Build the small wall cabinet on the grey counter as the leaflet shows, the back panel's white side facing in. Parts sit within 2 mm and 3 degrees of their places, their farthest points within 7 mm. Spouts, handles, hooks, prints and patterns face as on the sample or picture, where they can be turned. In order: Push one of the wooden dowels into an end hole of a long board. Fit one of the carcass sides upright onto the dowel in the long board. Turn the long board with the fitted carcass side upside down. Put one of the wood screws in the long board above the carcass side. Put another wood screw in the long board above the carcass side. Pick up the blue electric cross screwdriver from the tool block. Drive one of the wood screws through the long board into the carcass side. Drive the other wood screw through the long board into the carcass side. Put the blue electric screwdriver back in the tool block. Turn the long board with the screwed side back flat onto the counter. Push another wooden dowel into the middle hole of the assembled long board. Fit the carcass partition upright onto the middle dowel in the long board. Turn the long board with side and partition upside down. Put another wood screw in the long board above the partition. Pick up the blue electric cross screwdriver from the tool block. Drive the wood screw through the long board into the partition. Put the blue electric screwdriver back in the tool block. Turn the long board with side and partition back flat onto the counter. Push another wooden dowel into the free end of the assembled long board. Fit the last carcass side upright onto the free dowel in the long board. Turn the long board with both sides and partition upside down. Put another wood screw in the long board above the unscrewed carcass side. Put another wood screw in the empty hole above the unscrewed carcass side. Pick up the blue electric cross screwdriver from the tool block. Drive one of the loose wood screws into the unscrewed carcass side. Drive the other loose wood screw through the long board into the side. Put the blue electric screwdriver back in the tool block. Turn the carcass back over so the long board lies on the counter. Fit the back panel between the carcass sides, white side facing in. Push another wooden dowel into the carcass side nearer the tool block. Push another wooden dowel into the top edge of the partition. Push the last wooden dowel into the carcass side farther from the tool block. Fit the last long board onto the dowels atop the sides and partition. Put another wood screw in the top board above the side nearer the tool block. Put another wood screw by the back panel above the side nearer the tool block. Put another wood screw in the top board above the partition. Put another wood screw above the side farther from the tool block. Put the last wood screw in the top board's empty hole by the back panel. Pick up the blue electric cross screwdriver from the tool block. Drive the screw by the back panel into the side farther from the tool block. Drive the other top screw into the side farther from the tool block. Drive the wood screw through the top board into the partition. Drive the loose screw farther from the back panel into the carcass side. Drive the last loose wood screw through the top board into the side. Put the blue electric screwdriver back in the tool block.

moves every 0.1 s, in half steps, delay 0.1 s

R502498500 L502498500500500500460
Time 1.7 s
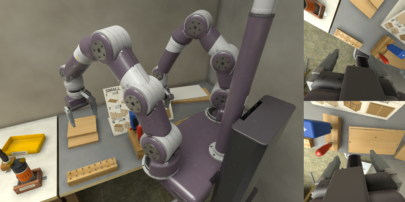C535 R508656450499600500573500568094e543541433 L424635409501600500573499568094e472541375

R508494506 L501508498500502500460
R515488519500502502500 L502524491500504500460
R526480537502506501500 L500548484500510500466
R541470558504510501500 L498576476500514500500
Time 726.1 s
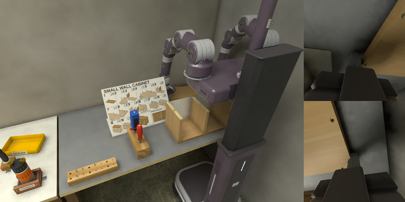C535 R620711576492599491598509517000e629589558 L530713549516598491590489543000e529593526

R511484501 L488484495
R508486500 L490486494
R504490499 L495490497
hold
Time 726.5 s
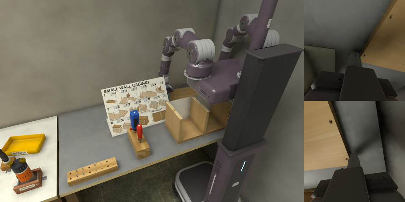C535 R622709577491599491598510517000e630587558 L528710548516598491590489543000e527590526

L500498498
R501500498
R501498498
R500490498 L500490498
R500486498 L500484498
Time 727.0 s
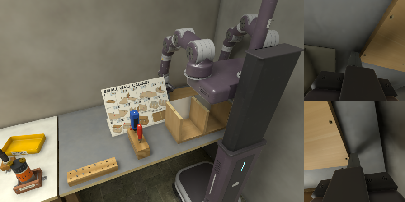C535 R622708577491599491598510517000e631587558 L527710548516598491590490543000e527590526

R500490498 L500488498500502500500
hold
hold
hold
R495478503500500502540 L504478509502502501540
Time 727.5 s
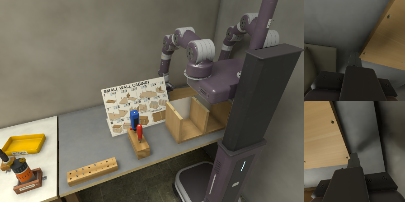C535 R622707577491599491598510517000e631585558 L527708548516598491590490542000e527588526

R488458509501498504540 L508456523506508500540
R474446521503498503540 L513442544510514499540
R460442531505496505540 L518436562513518501540
R454446536507494504500 L520442571515518502538
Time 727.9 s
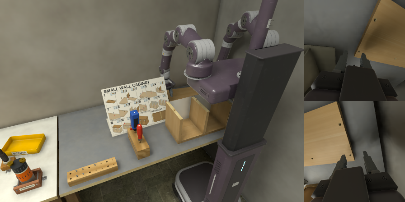C535 R619700579490599492598512518053e629579558 L529701554515599494592488537042e529581527

R455456534507494504500 L520452569515516502500
R467470525 L515466550511512501500
R481482515503498503500 L510478531506508500500
R493492504 L505490511
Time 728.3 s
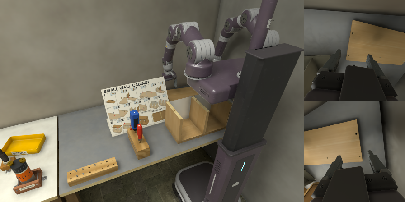C535 R610690586487599496597513522080e625572558 L533690568513599502596487524080e534574529

L500494502502502500500
hold
hold
hold
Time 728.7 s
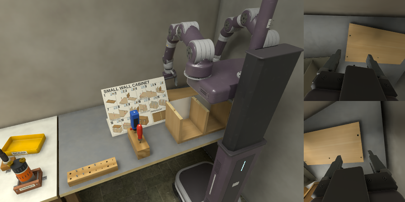C535 R609689587486599497596514523080e625571558 L534689570513599504597486522080e535574530

R500512498 L501514498
R498528499 L503532497
R496544499 L503550497
R494556500 L505562497
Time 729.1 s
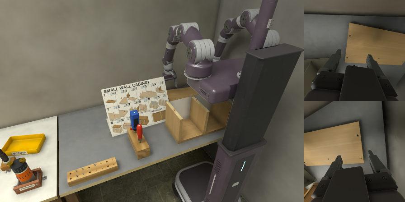C535 R609693587486599496596514523080e624575558 L534693569513599503597486522080e535577530

R494558500502502500500 L507564496
R493552498 L508558498
R490542494 L510546499
R486530495 L515532500
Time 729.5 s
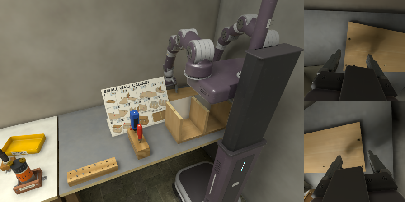C535 R607705588487599496597514522080e623587558 L535706569513599503597486522080e536591529

R484516494 L517516502
R484504494 L517504502
R486502495 L515502500
R486502495 L515502500
